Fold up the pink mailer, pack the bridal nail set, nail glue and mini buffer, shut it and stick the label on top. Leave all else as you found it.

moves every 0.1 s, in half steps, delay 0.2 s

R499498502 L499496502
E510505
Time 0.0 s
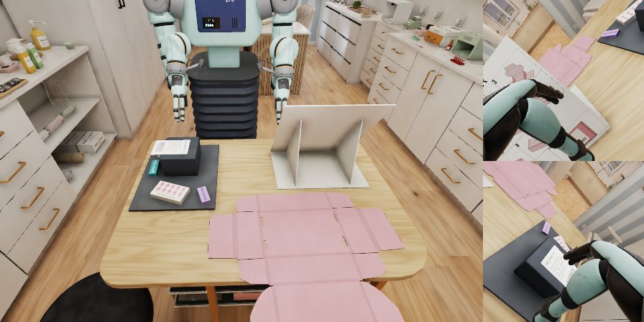C540 R449602439500600500502500400080t513490603i518589604m503590605e428607512 L529604439500600500498500600081t513510603i518411604m503410605e539608516

E534517
R500496502 L500498502 E559530
E572536
E562531
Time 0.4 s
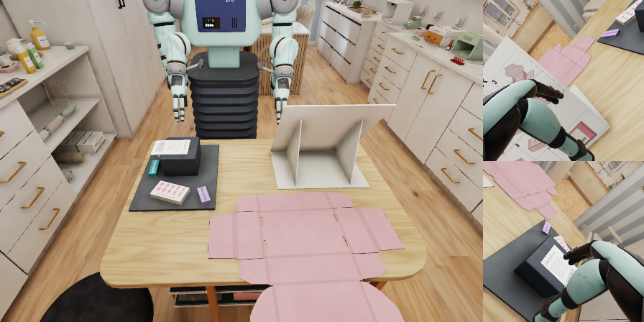C540 R449602439500600500502500400080t513490603i518589604m503590605e428607512 L529604439500600500498500600081t513510603i518411604m503410605e539608516

hold
hold
hold
hold
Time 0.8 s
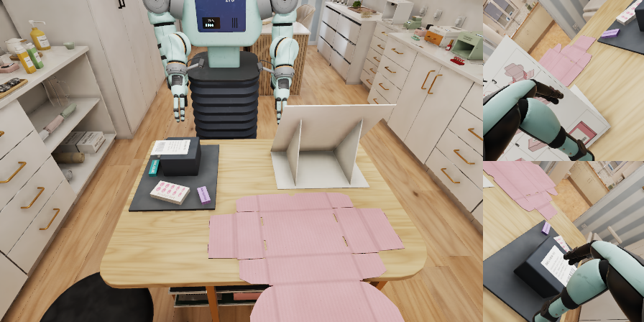C540 R449602439500600500502500400080t513490603i518589604m503590605e428607512 L529605439500600500498500600081t513510603i518411604m503410605e539608516

hold
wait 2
Re479500492
Re434498473
Re401490457
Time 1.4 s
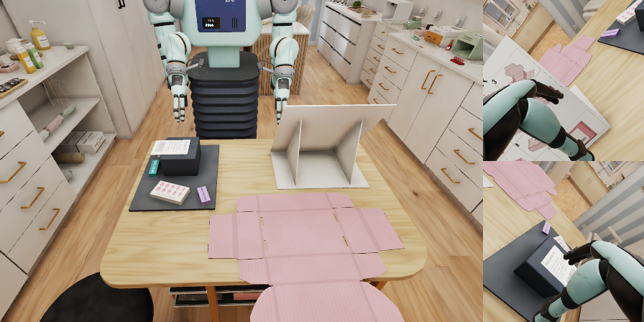C540 R449602439500600500502500400080t513490603i518589604m503590605e427607512 L529604439500600500498500600081t513510603i518411604m503410605e539608516

Re392476448
R498496500e390462444
Re392444438
Re395428434
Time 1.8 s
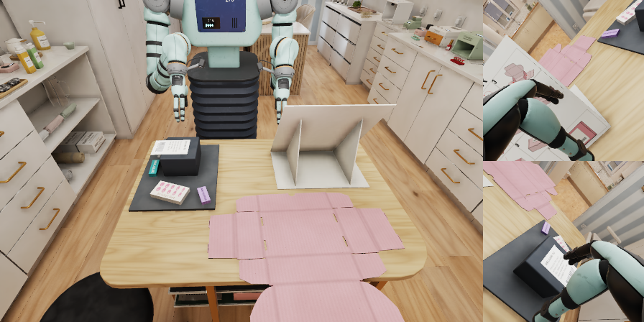C540 R449602438499600500502500400080t513490603i518589604m503590605e404602501 L529604439500600500498500600081t513510603i518411604m503410605e539608516

Re403412433
R500496502e415398434
Re430388437
Re446382442
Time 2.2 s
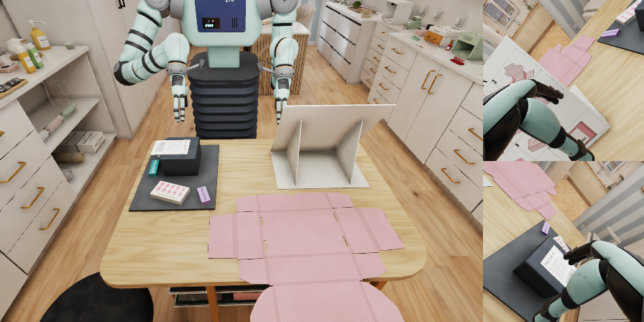C540 R450602438499600500502500400080t513490603i518589604m503590605e383583486 L529604439500600500498500600081t513510603i518411604m503410605e539608516

Re464378445
Re477380452
Re490416469
hold
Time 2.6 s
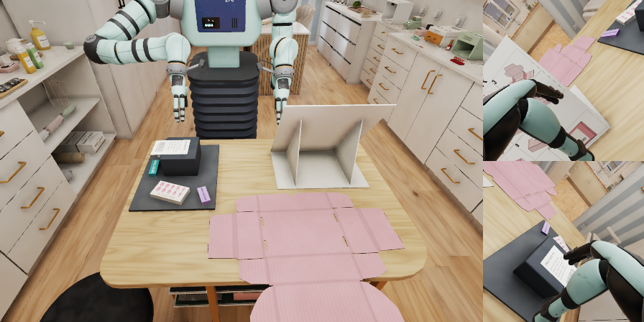C540 R449602439500600500502500400080t513490603i518589604m503590605e375557475 L529605439500600500498500600081t513510603i518411604m503410605e539608516

hold
hold
hold
R538478499503506486500t500504501i500497501m500496500 L542480499501494512500t500497501i500503501m500504500e535494485
R577458494504512472500t500509501i500491501m500490500 L585462494504490524500t500491501i500509501m500509500e576484474
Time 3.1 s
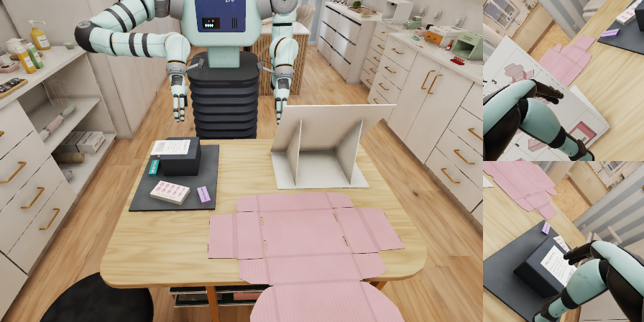C540 R449602439500600500502500400080t513490603i518589604m503590605e375553473 L529604439500600500498500600081t513510603i518411604m503410605e539608516

R591452491506514468500t500511501i500489501m500488500 L601456493504488528500t500488501i500511501m500512500e594476473
R591452491506516468500t500513500i500488500m500488500 L601454493504486528500t500488500i500512500m500512500e582474478
R589452493506516468500t500511500i500489500m500488500 L599454495504486528500t500489500i500511500m500512500
R585452494504514466500t500512500i500489500m500488500 L594454497504488528500t500489500i500511500m500512500
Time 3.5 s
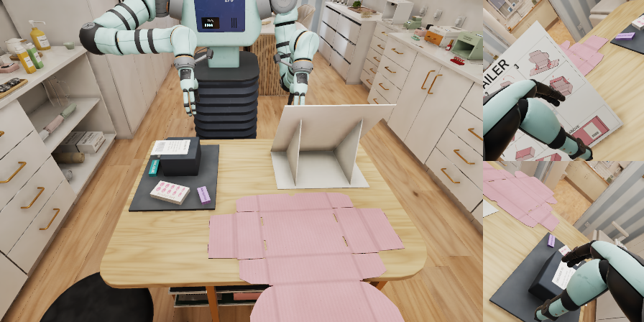C540 R466594437520598504493505400068t513499605i518579606m503580605e386553466 L545597437483598502490496599068t513501605i518421606m503420605e557603511

R585454494505514466500t500512500i500489500m500488500 L592456497504488526500t500488500i500512500m500512500e563466483
R585454492505516466500t500506500i500496500m500495500 L592454497504486526500t500494500i500502500m500501500e561462484
R585454492505516466500t500504500i500495500m500495500 L593456495504486528500t501483498i500509499m500504499e561458488
R587454494504514468500t500499500i500499500m500499500 L595456495504486528500t500498500i500503500m500503500e559456488
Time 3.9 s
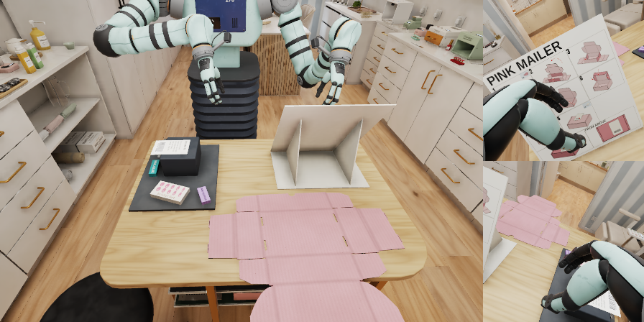C540 R486583434543590504484513402041t513513605i518566606m503566605e399554461 L566587436461592503482489598041t513488605i518434606m503434605e572596507

R587454494504514468500t500508499i500493499m500497499 L594456497504486526500t500495499i500506499m500504499e555454488
R585454492505516466500t500501500i500498500m500499500 L592456497504488526500t501485496i500513498m500509499e551450488
R585454492505516466500t500506499i500495499m500497499 L590456497504488526500t500503500i500499500m500501500e547446485
R577458494504514468500t500499500i500502500m500500501 L590456497504486526500e543442483
